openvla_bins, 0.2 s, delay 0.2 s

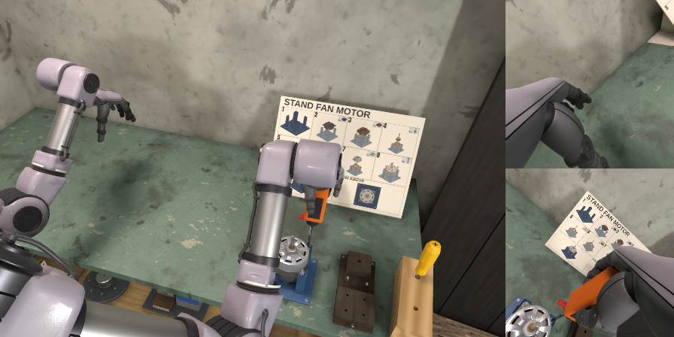R 132 69 798, 5 75 66, 28 -64 71, 36, tips 14 21 124, 23 71 126, 5 73 126, -13 73 121, -32 67 110. L -384 -116 1021, -2 77 64, -44 57 -69, 96, tips 15 12 123, 26 -105 124, 5 -106 125, -16 -106 122, -40 -102 103. Base. Camera 810, 2 -77 -64

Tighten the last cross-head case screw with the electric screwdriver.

128 128 129 128 128 128 54 128 128 128 128 128 128 128 128 128 128 128 128 128 128 128 128 128 128 128 128 128 255 128 128 128 128 128 128 128 128 128 128 128 128 128 128 128 128 128 128
